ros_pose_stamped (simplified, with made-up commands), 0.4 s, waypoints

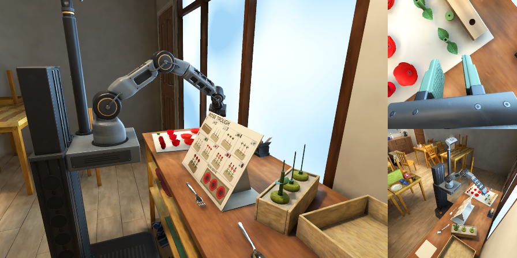R 664 130 174, 28 44 -86, 84 -54 0, 31. Base. Camera 94 -1040 500, 32 90 -28, 94 -33 0
pose: {position: {x: 0.6645, y: 0.1305, z: 0.1736}, orientation: {x: -0.844, y: -0.463, z: -0.236, w: 0.129}}
gripper: {position: 0.0308}
base: {forward: 0.0000, left: 0.0000, turn_left: 0.000}

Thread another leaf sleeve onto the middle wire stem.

pose: {position: {x: 0.6836, y: 0.2707, z: 0.1008}, orientation: {x: -0.794, y: -0.550, z: -0.212, w: 0.150}}
